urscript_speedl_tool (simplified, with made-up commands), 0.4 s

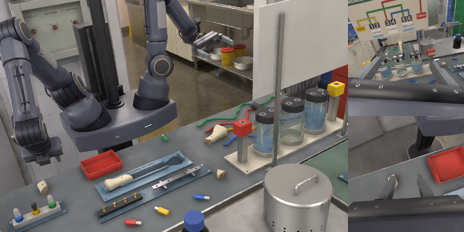R -470 620 931, -16 80 57, 96 0 28, 46. L 147 434 1370, 47 8 -88, -86 28 -44, 110. Base. Camera 741, -4 47 88, 100 9 0

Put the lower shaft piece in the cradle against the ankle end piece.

right: speedl(in_tool([-0.040, -0.108, 0.112, 0.42, -0.02, -0.54]), a=5)
right: rq_move(148)
left: speedl(in_tool([0.000, 0.000, -0.001, 0.00, 0.00, 0.00]), a=5)
left: rq_move(0)
set_base([0.000, 0.000, 0.000])
